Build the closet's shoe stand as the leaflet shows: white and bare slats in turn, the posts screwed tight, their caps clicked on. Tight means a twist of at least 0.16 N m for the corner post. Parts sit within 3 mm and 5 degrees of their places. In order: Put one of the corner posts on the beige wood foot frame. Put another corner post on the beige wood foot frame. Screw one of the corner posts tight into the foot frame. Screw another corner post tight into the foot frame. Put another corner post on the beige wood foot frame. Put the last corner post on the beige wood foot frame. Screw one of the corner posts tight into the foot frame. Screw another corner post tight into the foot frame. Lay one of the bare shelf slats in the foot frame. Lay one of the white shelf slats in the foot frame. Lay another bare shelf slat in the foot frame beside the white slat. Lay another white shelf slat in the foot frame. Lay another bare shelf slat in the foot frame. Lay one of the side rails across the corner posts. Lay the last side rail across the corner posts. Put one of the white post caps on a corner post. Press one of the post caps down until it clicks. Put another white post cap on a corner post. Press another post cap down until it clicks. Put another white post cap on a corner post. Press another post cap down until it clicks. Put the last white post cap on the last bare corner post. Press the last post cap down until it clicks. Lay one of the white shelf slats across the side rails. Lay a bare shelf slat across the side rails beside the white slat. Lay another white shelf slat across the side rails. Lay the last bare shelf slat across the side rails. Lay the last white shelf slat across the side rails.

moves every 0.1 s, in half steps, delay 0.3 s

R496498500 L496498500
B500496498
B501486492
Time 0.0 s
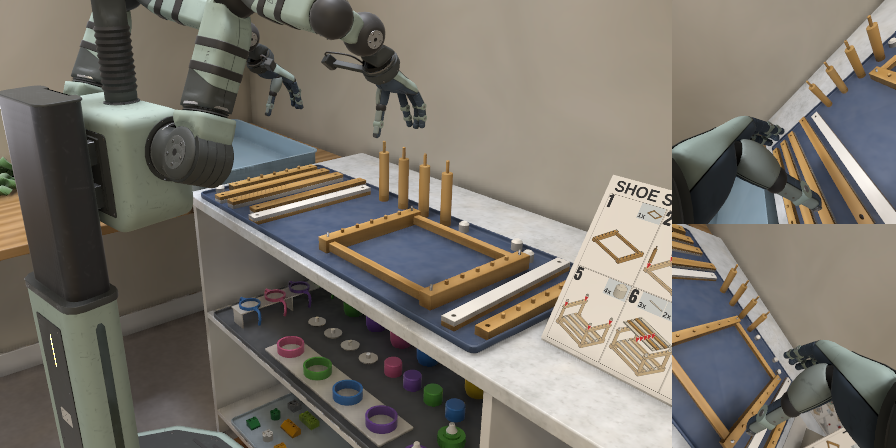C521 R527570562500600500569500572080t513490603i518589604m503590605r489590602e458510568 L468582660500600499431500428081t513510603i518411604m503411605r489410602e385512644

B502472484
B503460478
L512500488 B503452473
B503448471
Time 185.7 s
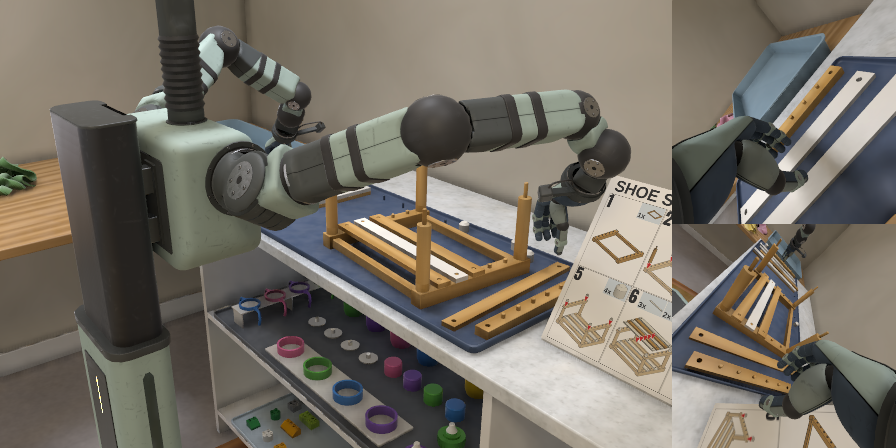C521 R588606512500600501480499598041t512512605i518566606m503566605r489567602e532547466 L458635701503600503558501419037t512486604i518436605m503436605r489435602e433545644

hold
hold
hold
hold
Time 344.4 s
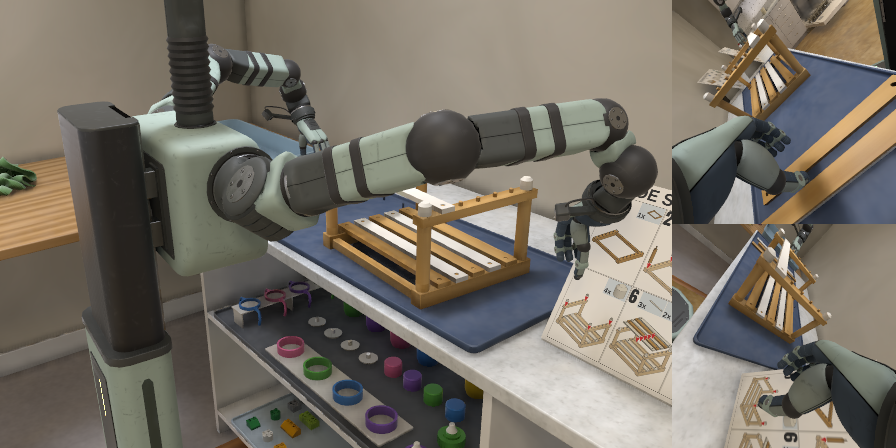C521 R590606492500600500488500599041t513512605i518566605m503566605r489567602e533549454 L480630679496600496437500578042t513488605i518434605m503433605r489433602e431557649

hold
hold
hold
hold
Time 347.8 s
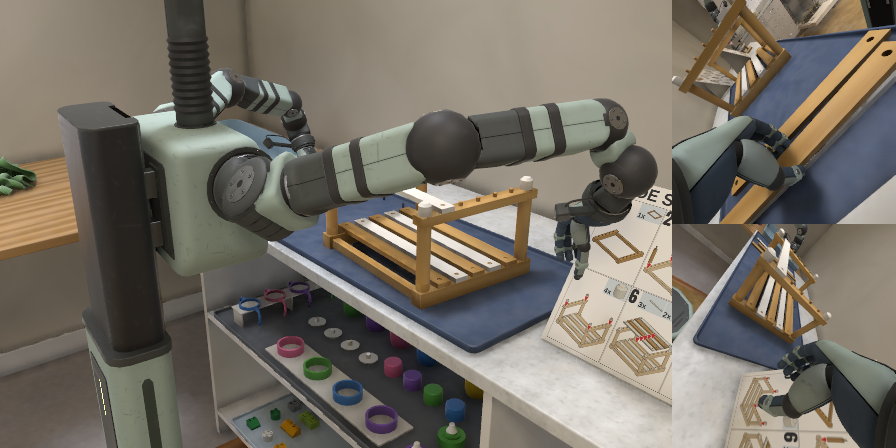C521 R590606492500600500488500599041t513512605i518566605m503566605r489567602e533549454 L480644681496600496439501579025t513480605i518442605m504442605r489442602e434568650

L498452499
L498458496
L498474496
hold
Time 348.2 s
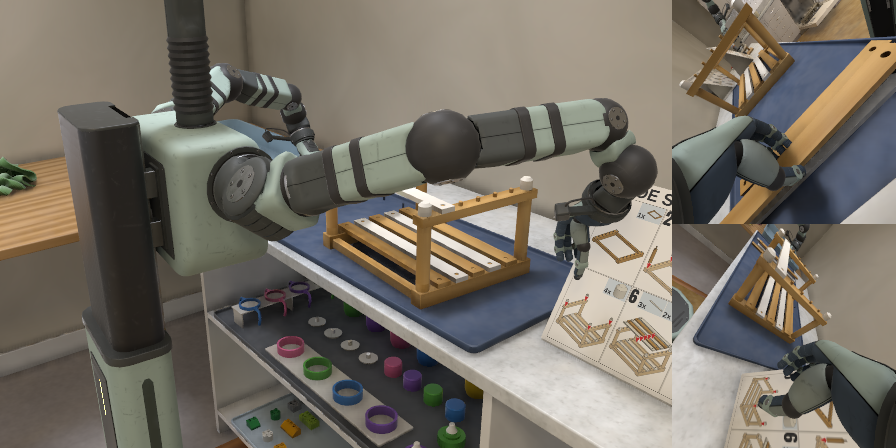C521 R590606492500600500488500599041t513512605i518566605m503566605r489567602e533549454 L480637681497600496439501579025t513480605i518442605m504442605r489442602e433563650

hold
hold
L505480489502496501500
L510456476502490501500
L516432463500484500500
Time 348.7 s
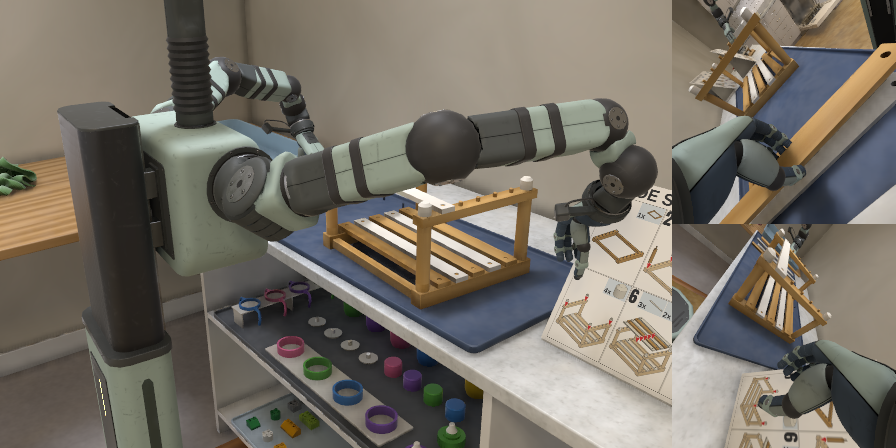C521 R590606492500600500488500599041t513512605i518566605m503566605r489567602e533549454 L480634681497600496439501579025t513480605i518442605m504442605r489442602e433561650

L523418453500480500500
L526410448500478500500
L525410445500478500500e464474494
L531414439500476500500
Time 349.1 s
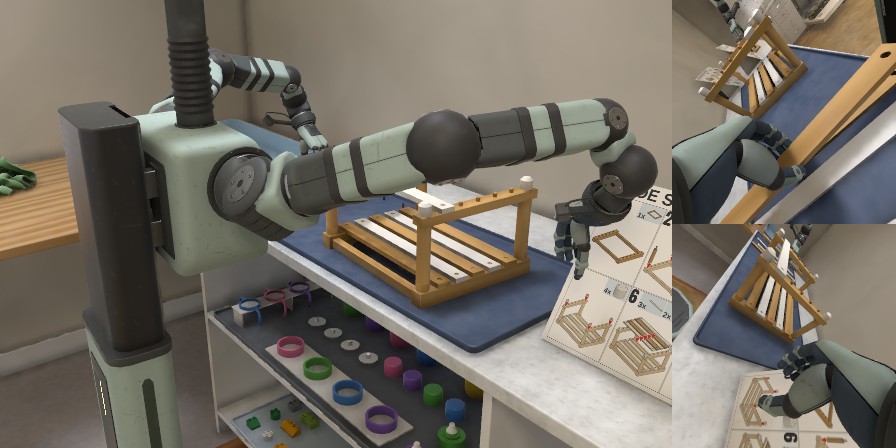C521 R590606492500600500488500599041t513512605i518566605m503566605r489567602e533549454 L483623675496600496432501573025t513480605i518442605m504442605r489442602e425552648

L534420434500472500500t499485496m500505499r501502499
L537430426499468502500
L541440419499466502500
L544452414500466500500
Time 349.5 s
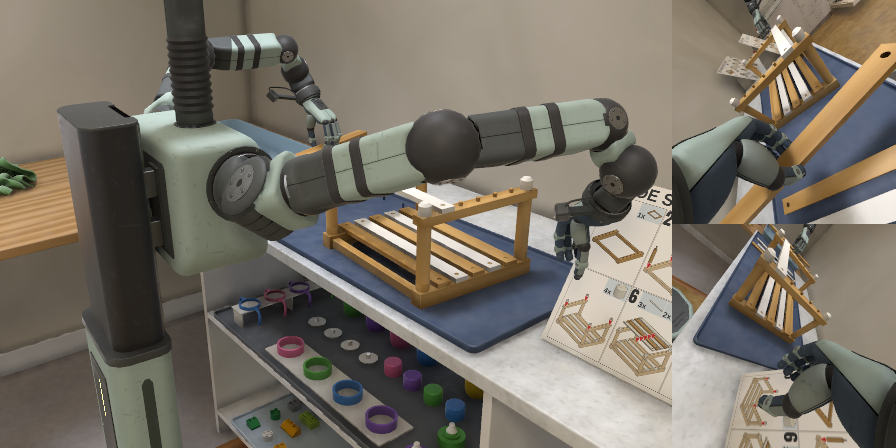C521 R590606492500600500488500599041t513512605i518566605m503566605r489567602e533549454 L491602661497600496418500557025t513480605i518442605m504442605r489443602e416548647

L545462413500464500500
L545476413498462499500
L545486413498462499500
L546494411500462500500e543478487
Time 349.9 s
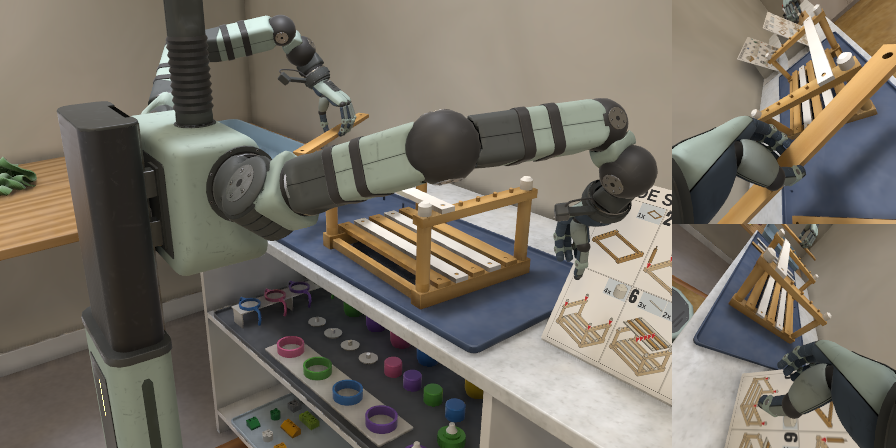C521 R590606492500600500488500599041t513512605i518566605m503566605r489567602e533549454 L500592645497600496407499537025t513480605i518442605m504442606r490442602e414545646

L546498411500462500500e558472480
L546500411500464500500e567466471
L546498411498464499500
L545500413497462501500
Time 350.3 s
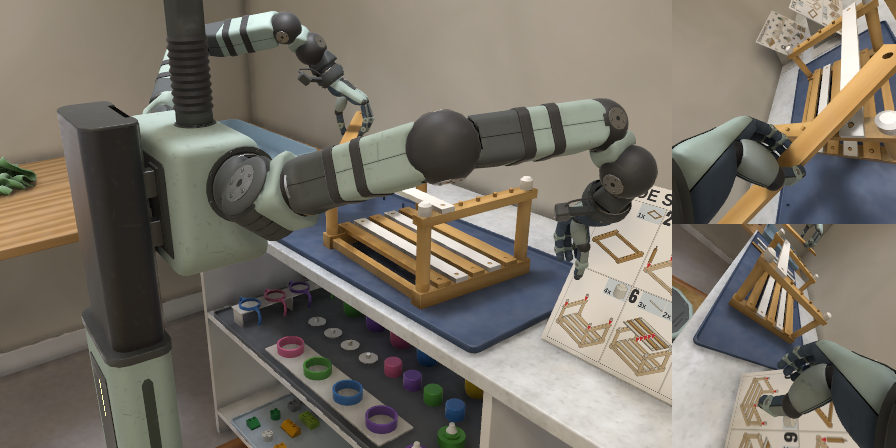C521 R590606492500600500488500599041t513512605i518566605m503566605r489567602e533549454 L512590624498600496400498506025t513480605i518442605m504442606r490442602e423540642

L544500412500462500500
L545502413500462500500r500501500
L544504414500462500500
L542512418500464500500
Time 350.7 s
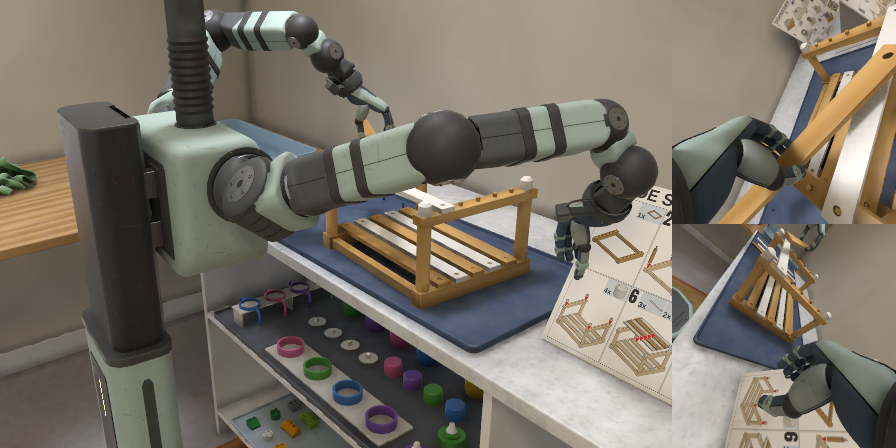C521 R591606492500600500488500599041t513512605i518566605m503566605r489567602e533549454 L523590605498600495403497478025t513480605i518442605m504442606r490442602e440530631

L538518425500468500500
L526524448500476500500e554494425
L513524472500486500500e530500455
L501514491
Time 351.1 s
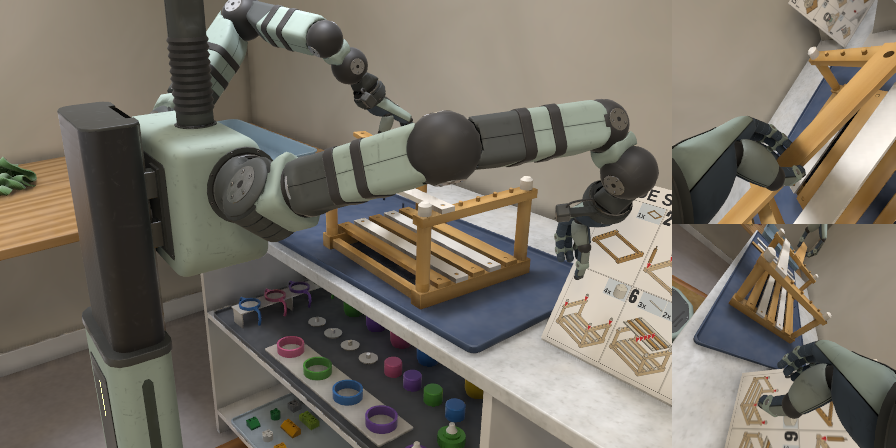C521 R591606492500600500488500599041t513512605i518566605m503566605r489567602e533549454 L532592588499600495411497455025t513480605i518442605m504442606r490442602e458525611

L497504501
L496500502
hold
hold
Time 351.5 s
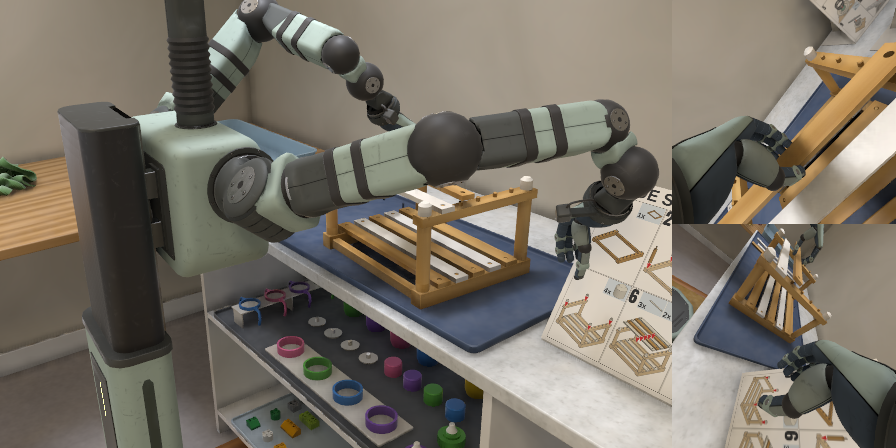C521 R591606492500600500488500599041t513512605i518566605m503566605r489567602e533549454 L536596582499600495415497447025t513480605i518442605m504442606r490442602e462525605

hold
hold
hold
hold
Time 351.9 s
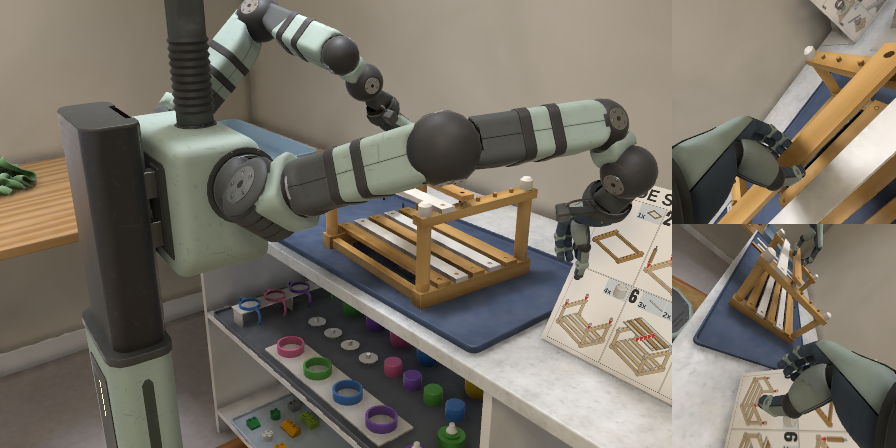C521 R591606492500600500488500599041t513512605i518566605m503566605r489567602e533549454 L536596583499600495415497447025t513480605i518442605m504442606r490442602e462525605

hold
L496498502
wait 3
L494500501499500497500
L493502500500500496500
L494504499500500493500
L494506499500500493500
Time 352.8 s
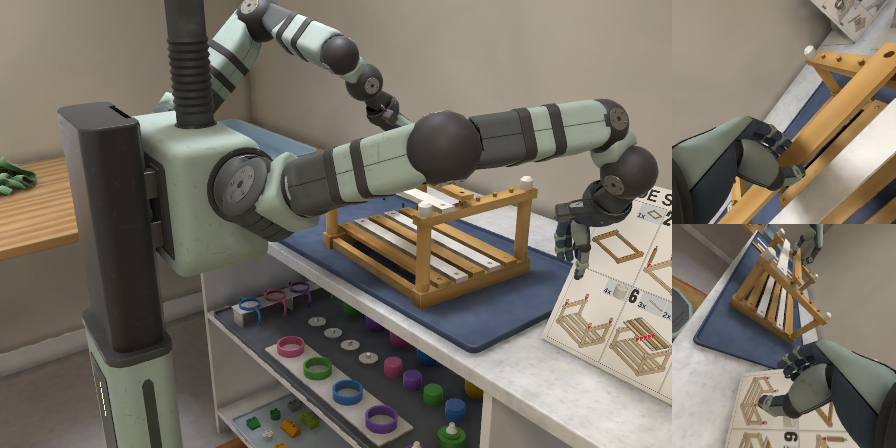C521 R591606492500600500488500599041t513512605i518566605m503566605r489567602e533549454 L535596583499600495415497447025t513480605i518442605m504442606r490442602e462525606

L494504501500500496500
L496502500t501485496
L497502501
L497506501
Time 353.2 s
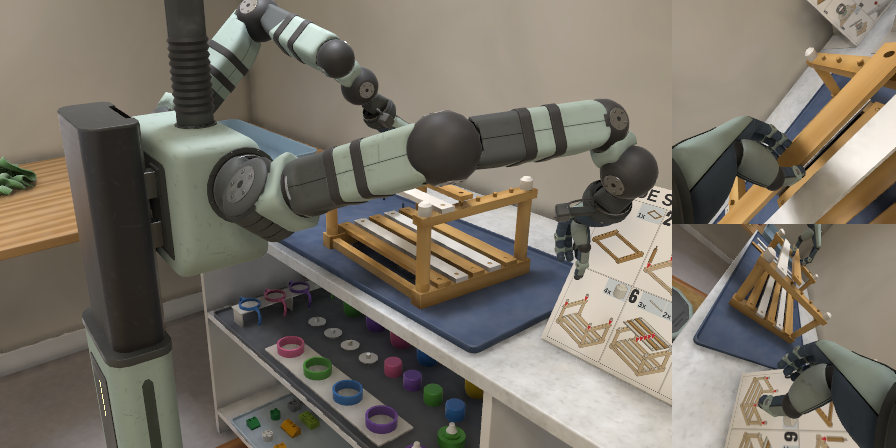C521 R591606492500600500488500599041t513512605i518566605m503566605r489567602e533549454 L535597583504600496415501447025t513480605i518442605m504442606r490442602e461525607

L497506501
L496506500
L496508500
L497510501
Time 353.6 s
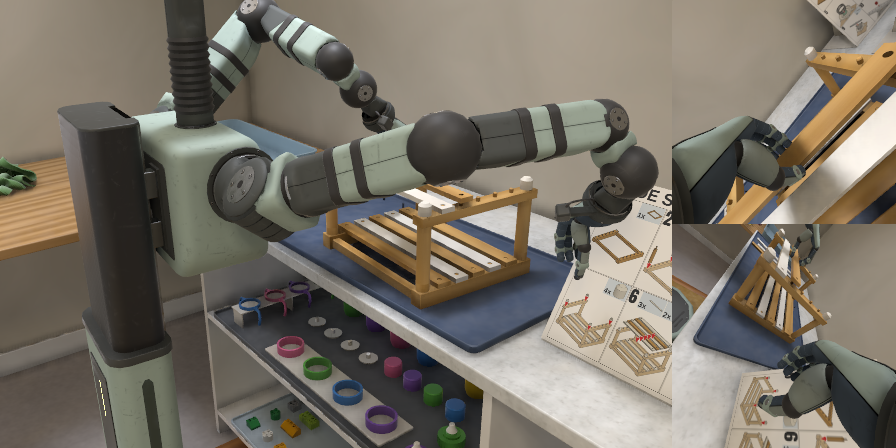C521 R591606492500600500488500599041t513512605i518566605m503566605r489567602e533549454 L535599583504600496415501447025t513480605i518442605m504442606r490442602e462526607

L496506502
L497498501
hold
hold
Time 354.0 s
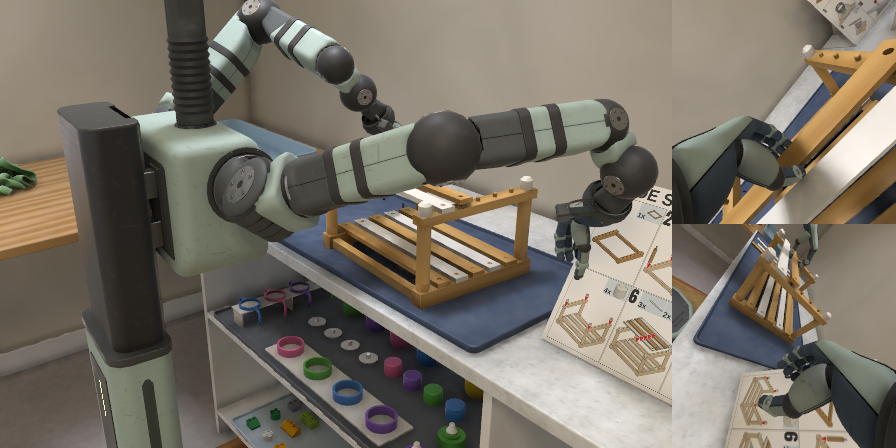C521 R590606492500600500488500599041t513512605i518566605m503566605r489567602e533549454 L535600582504600496415501447025t513480605i518442605m504442606r490442602e462526607

hold
hold
hold
L496500502
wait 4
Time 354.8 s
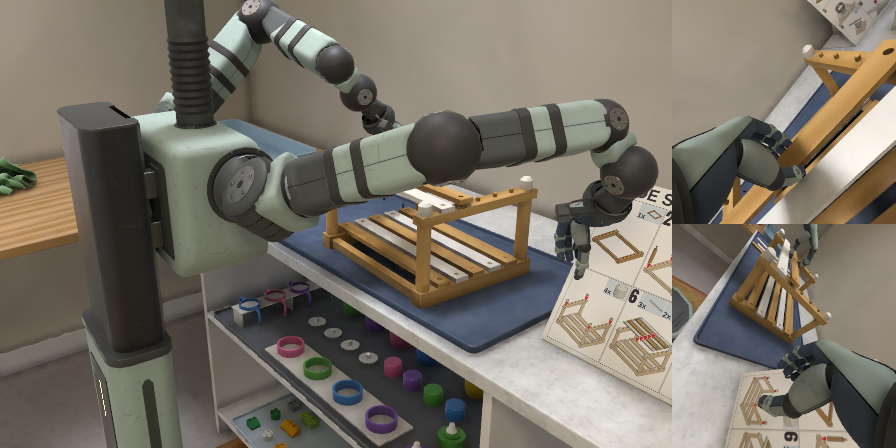C521 R591606492500600500488500599041t513512605i518566605m503566605r489567602e533549454 L535600583504600496415501447025t513480605i518442605m504442606r490442602e462526607

hold
L496498502
hold
L497498501
L497498501
L497500501
L497502501502500501500
L497504501
L497506501503500502500
L497508501
L497498501498500499500
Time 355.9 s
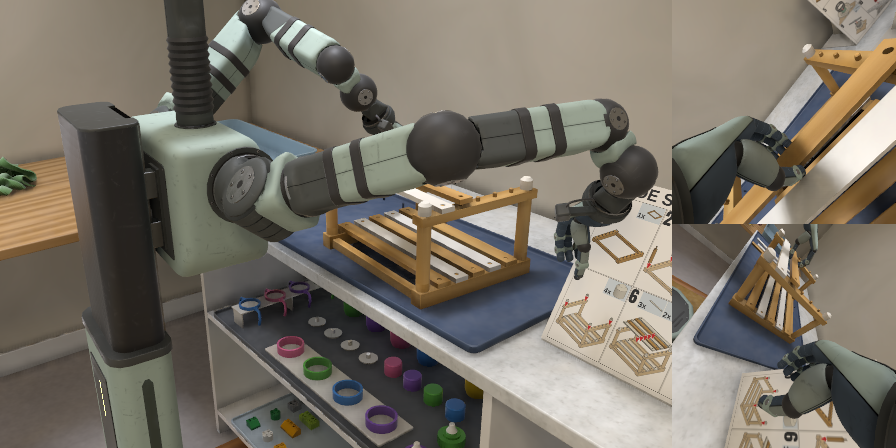C521 R590606492500600500488500599041t513512605i518566605m503566605r489567602e533549454 L535600583503600497415501447025t513480605i518442605m504442606r490442602e463526606

hold
hold
hold
hold
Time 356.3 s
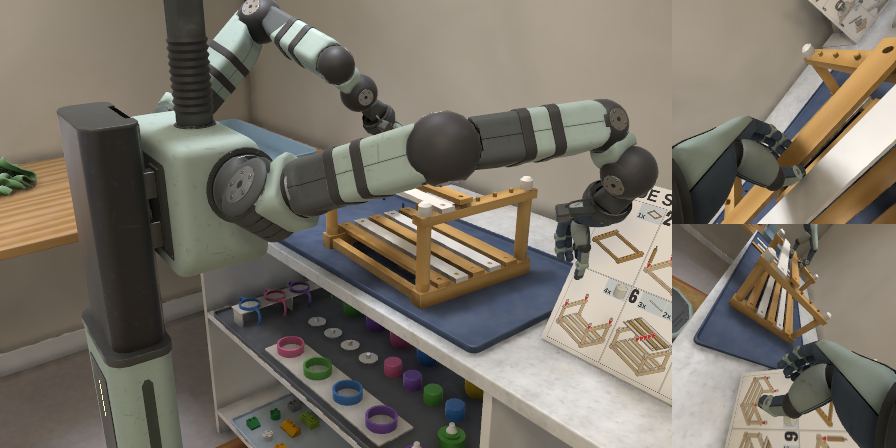C521 R591606492500600500488500599041t513512605i518566605m503566605r489567602e533549454 L535600583503600497415501447025t513480604i518442605m504442606r490442602e462526606

hold
hold
hold
Li500507499m499506498r500502499
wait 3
L497498501
hold
hold
L497500501502500501500
L497506501503500502500
L497508501503500502500
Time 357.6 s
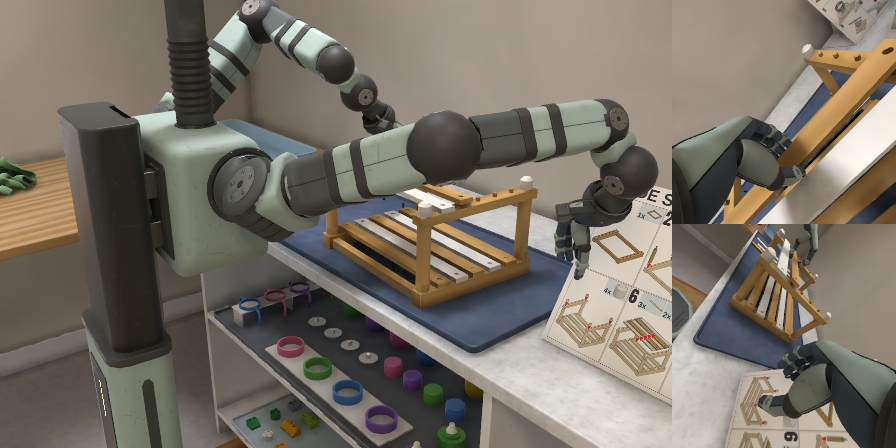C521 R591606492500600500488500599041t513512605i518566605m503566605r489567602e533549454 L535600582503600496415501448025t513480604i518442606m502442606r489442602e462526606

L497498501500500500500
hold
hold
L497498501498500499500
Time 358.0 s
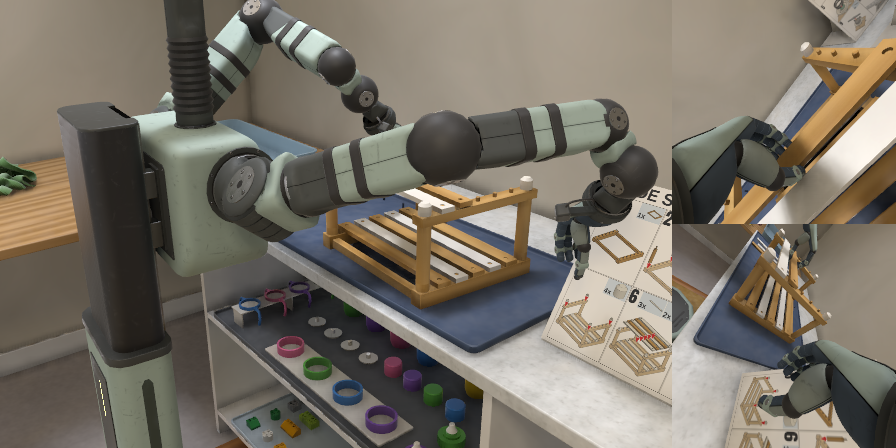C521 R591606492500600500488500599041t513512605i518566605m503566605r489567602e533549454 L535600582502600498415501448025t513480604i518442606m502442606r489442602e463526605

L497498501
Lr500501500
hold
hold
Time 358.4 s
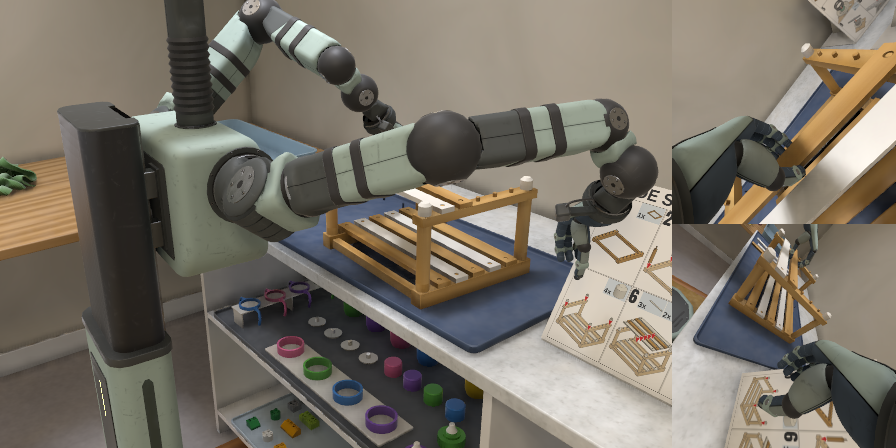C521 R591606492500600500488500599041t513512605i518566605m503566605r489567602e533549454 L535600582503600497415501448025t513480604i518442606m502442606r489442602e463526606

L496498500
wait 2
L497502501499500497500
L496504500498500496500
L494504501
L496500502498500499500
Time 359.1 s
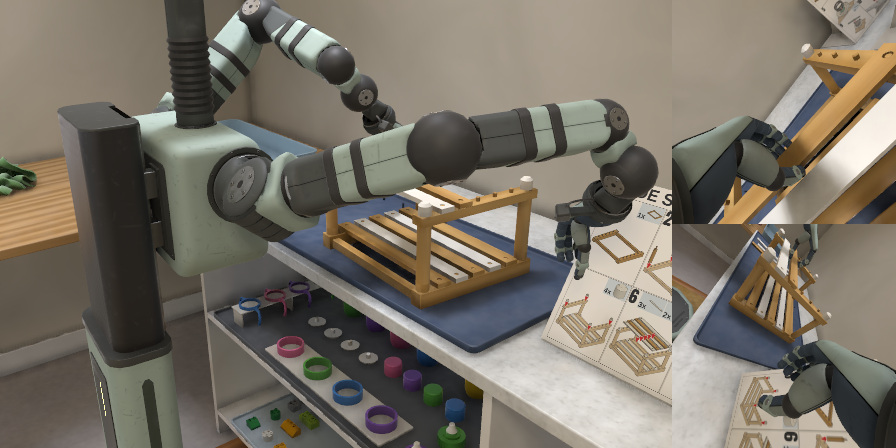C521 R591606492500600500488500599041t513512605i518566605m503566605r489567602e533549454 L535600582504600497415502448025t513480604i518442606m502442606r489442602e463526606

L497500501
hold
hold
hold
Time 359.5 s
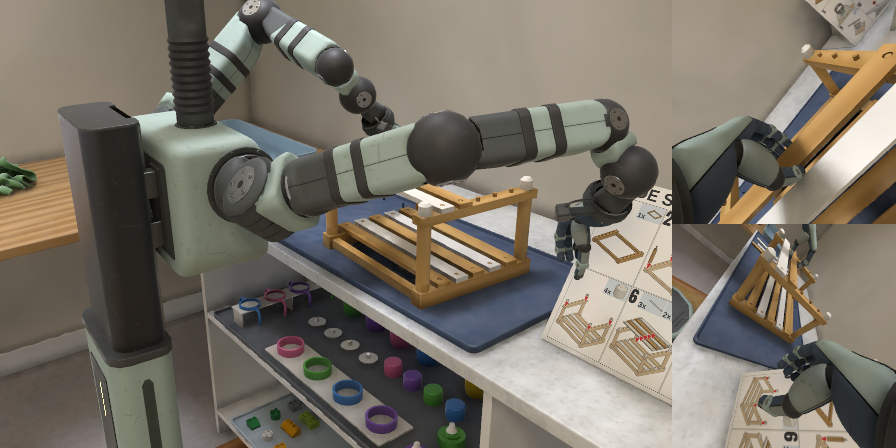C521 R591606492500600500488500599041t513512605i518566605m503566605r489567602e533549454 L535601582505600496415502448026t513480605i518442606m503442606r489442602e462526607

Lt500491499i500505499m501504499r500501500
Lt500499500i500501500m500501500r500501500
Lt500501500i500499500m500499500r500499500
hold
Lt500501500i500499500m500499500r500498500
Lt500502500i500499500m500499500r500498500
Lt500504500i500497500m500497500r500498500
Lt500505500r500499500
hold
Lt500505500
hold
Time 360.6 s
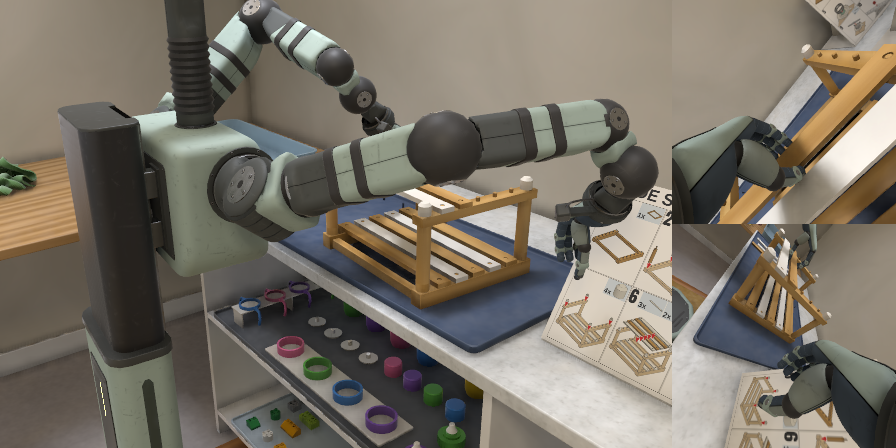C521 R591606492500600500488500599041t513512605i518566605m503566605r489567602e533549454 L535601582505600496415502448030t512481604i518439606m502439606r489439602e462526607

L496498500t501506500
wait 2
L496496500t500506500
hold
L491492506501502498500t500506501
L482484522501508498500t500506501
L469476542500516500500
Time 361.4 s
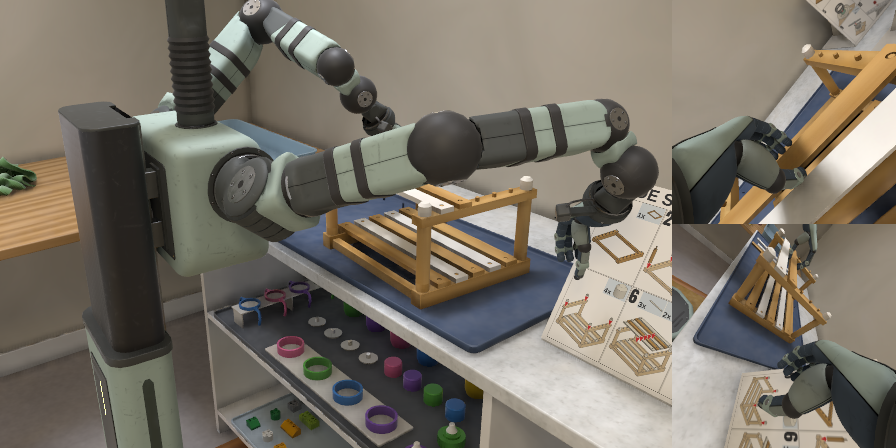C521 R591606492500600500488500599041t513512605i518566605m503566605r489567602e533549454 L535600583505600496415502448033t513483604i518437606m502438606r489439602e462526607

L455468564500524500500t499505500
L447462580500528500500t499500500
L446462586500532500500t499496500i500501500
L446466586500534500500t500495500e402532580
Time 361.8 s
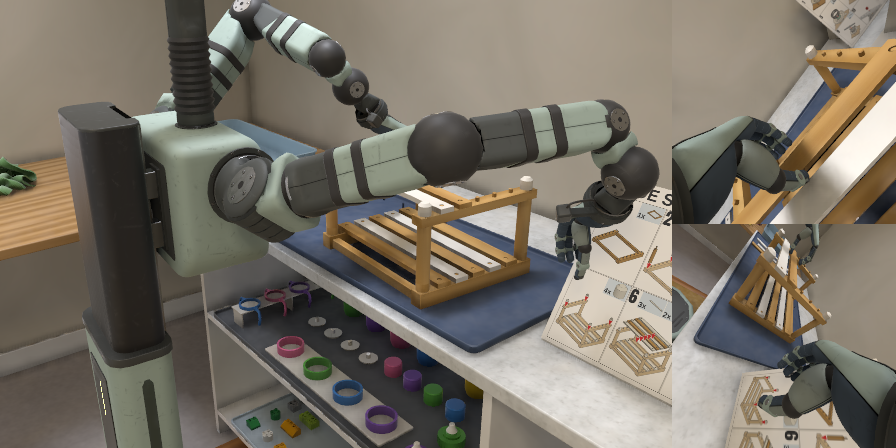C521 R591606492500600500488500599041t513512605i518566605m503566605r489567602e533549454 L530596591504600496409502458038t513488605i518437606m502438606r489439602e452525617

L444470585502534501500t500496500m501501500e406542571
L442474589502536501500t500501499i500497499m501497499r500496500
L442478589502536501500t500504500i500495500m501496500r500494500
L443482587502536501500m500496500
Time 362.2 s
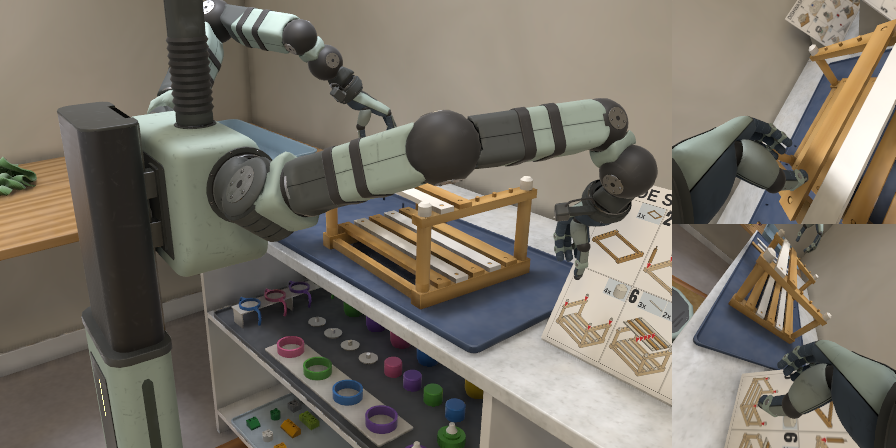C521 R590606492500600500488500599041t513512605i518566605m503566605r489567602e533549454 L516588612503600495401502485034t513484605i518438606m503438606r489439602e430531635

L446486586502538501500m500498500
L446492586502538501500
L445496584502536501500
L445500584502536501500
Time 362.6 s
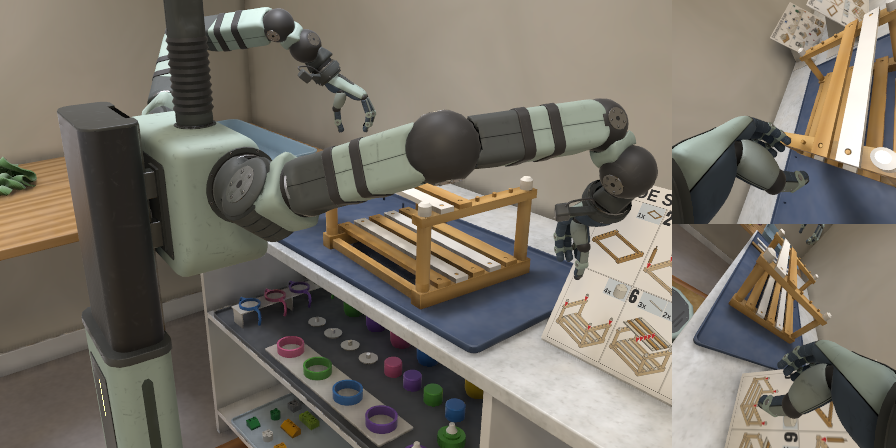C521 R590606492500600500488500599041t513512605i518566605m503566605r489567602e533549454 L506585629501600494400502510042t513488605i518434606m503434606r489433602e413540643

L444506585502538501500
L446516586502536501500
L446528586502536501500
L445538584502534501500
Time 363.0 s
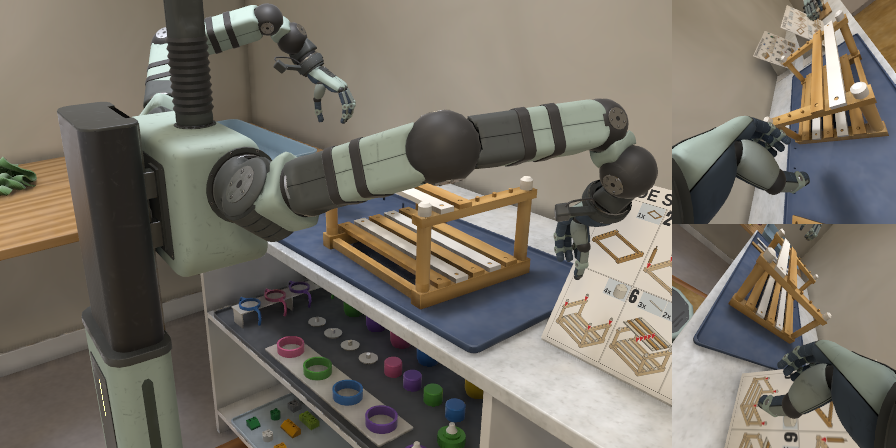C521 R590606492500600500488500599041t513512605i518566605m503566605r489567602e533549454 L494585647500600494407502537042t513488605i518433606m503434605r489433602e407544644

L448548579502530501500
L452556574502528501500
L456566569502524501500
L459574566502522501500
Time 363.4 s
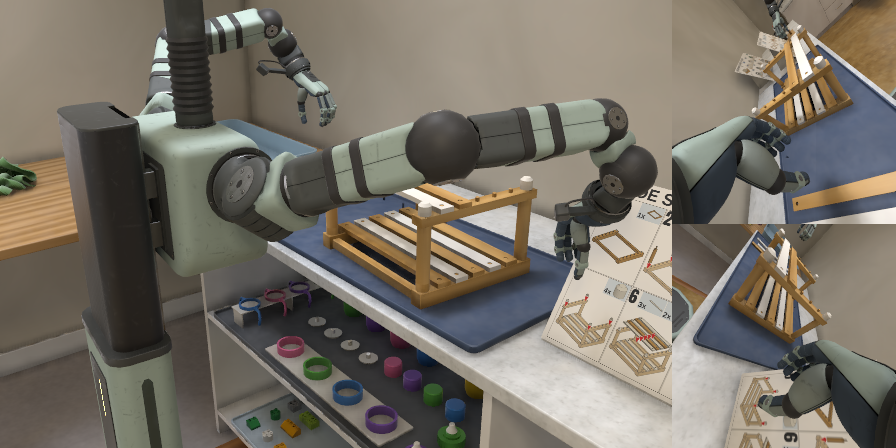C521 R590606492500600500488500599041t513512605i518566605m503566605r489567602e533549454 L482594665498600494419502558042t513488605i518433606m503434605r489433602e412542644

L460578560502518501500e555540518
L463584555500514500500
L468588551500512500500
L469588546502512501500
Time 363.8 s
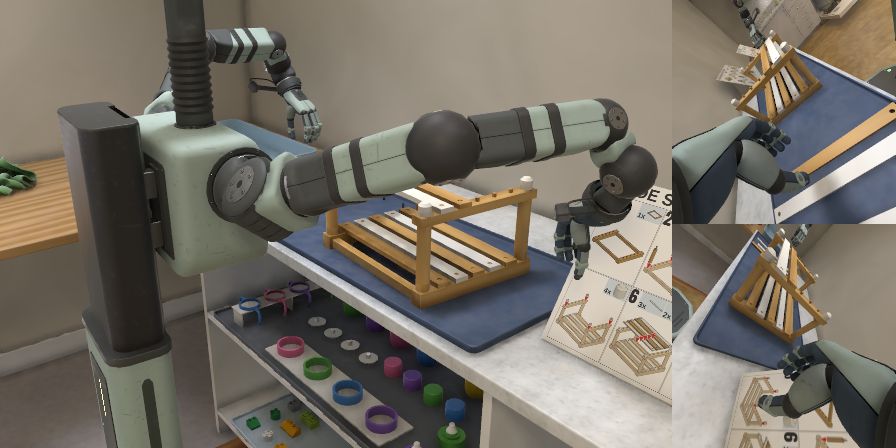C521 R590606492500600500488500599041t513512605i518566605m503566605r489567602e533549454 L473609680497600495430501571042t513488605i518433606m503434605r489433602e424547646

L471584543502510501500
L474574538501508498500
L480554528501506498500
L486532515500504500500
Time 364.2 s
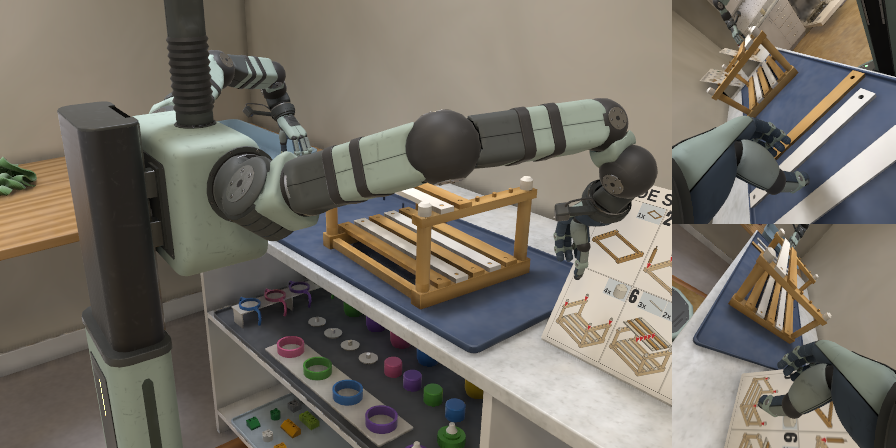C521 R590606492500600500488500599041t513512605i518566605m503566605r489567602e533549454 L466628691496600496436501577042t513488605i518433606m503434605r489433602e431561650

L492512505
L498502499
hold
L499498497
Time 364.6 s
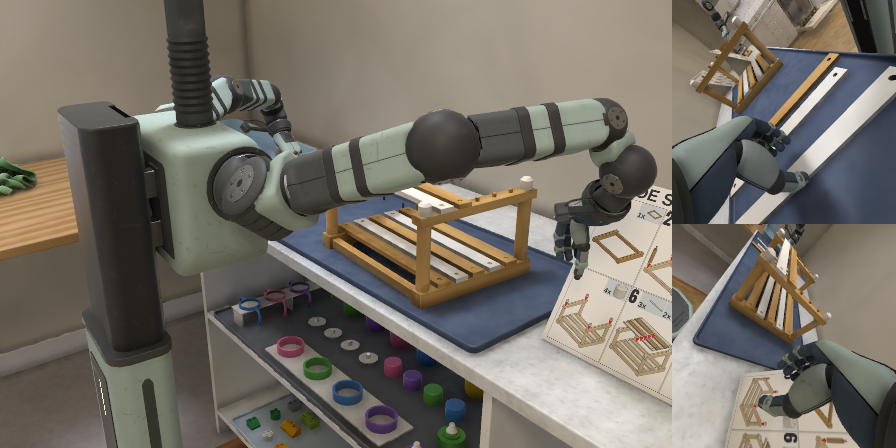C521 R590606492500600500488500599041t513512605i518566605m503566605r489567602e533549454 L463637696496600495439501579042t513488605i518433606m503434605r489433602e433572651

hold
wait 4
L499498494
hold
hold
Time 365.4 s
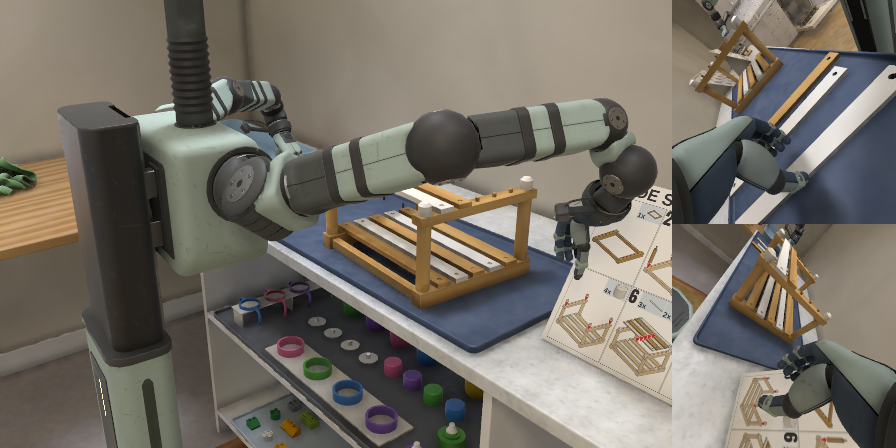C521 R590606492500600500488500599041t513512605i518566605m503566605r489567602e533549454 L463637696496600496439501579042t513488605i518433606m503434605r489433602e433572651

L499518494
L497536493t500497500i500503500m500502500r500502500
L498542496t500494500i500507500m500506500r500505500
L499536497501500498500t500491500i500510500m500509500r500508500
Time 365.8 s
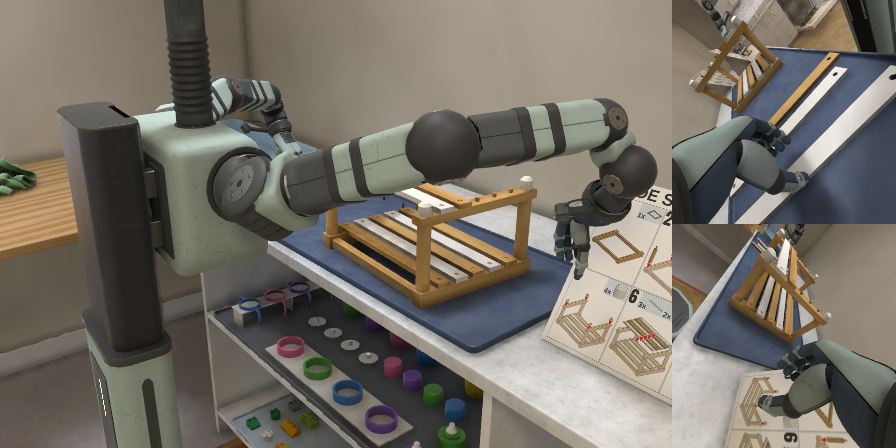C521 R590606492500600500488500599041t513512605i518566605m503566605r489567602e533549454 L464638695496600496439501579042t513488605i518433606m503434605r489433602e433572651

L498522496t500489500m500510500r500510500
Lt500498500i500507500m500506500
Lt500498499i499504499m500501499r500505500
Lt501492498i499506498m500501499r500501500
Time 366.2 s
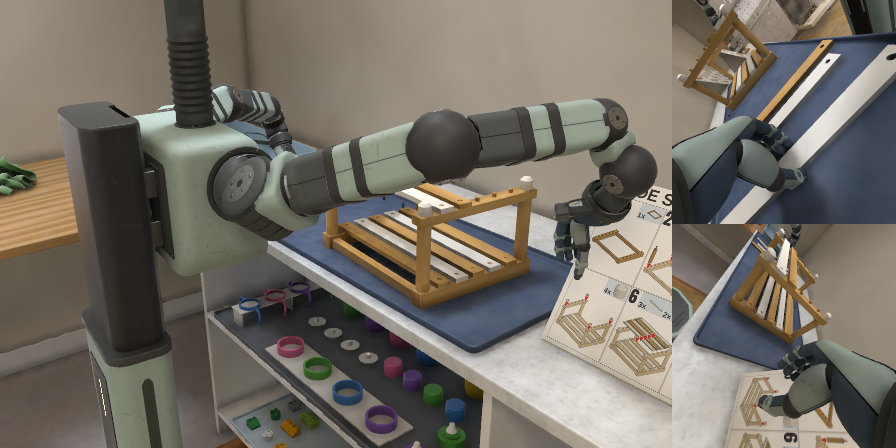C521 R590606492500600500488500599041t513512605i518566605m503566605r489567602e533549454 L464646695497600496439501579028t513482605i518442606m503442606r489442602e433577651

Lt501485497i499507498m500502499r500501500
Lt502482496i500508498m500503499r500502499
Lt502483496
Li500510497m500504499
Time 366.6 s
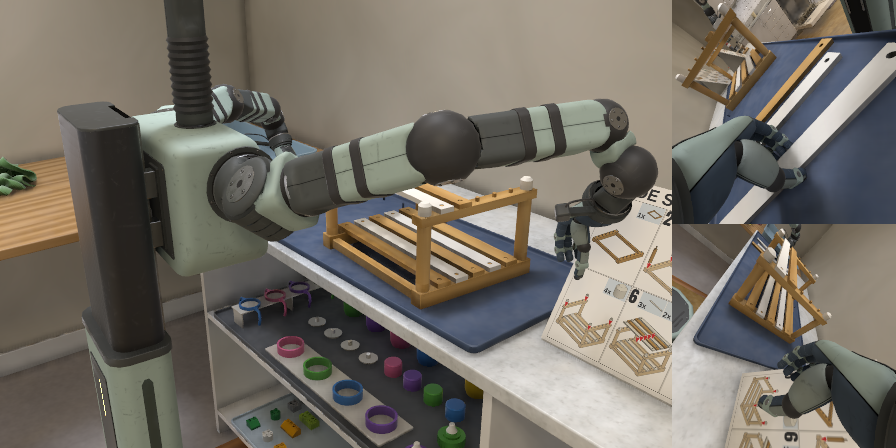C521 R590606492500600500488500599041t513512605i518566605m503566605r489567602e533549454 L464646695497600496439501579027t512482605i517444606m503443605r489443602e433577651

hold
Lr501502500
hold
L498496496
L498478496
L497458498
L498450496
